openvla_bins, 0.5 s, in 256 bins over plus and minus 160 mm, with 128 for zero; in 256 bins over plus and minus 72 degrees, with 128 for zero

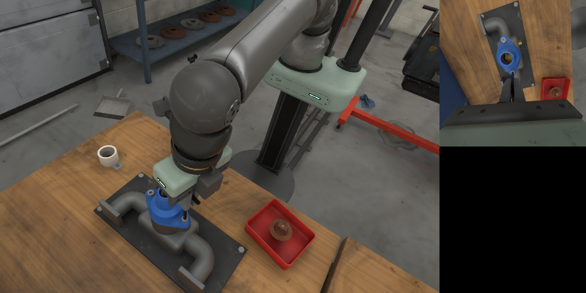R -55 93 448, -17 65 74, 71 -44 55, 5. Base. Camera 583, 11 -68 -73

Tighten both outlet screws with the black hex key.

128 130 130 126 136 136 0 128 128 128
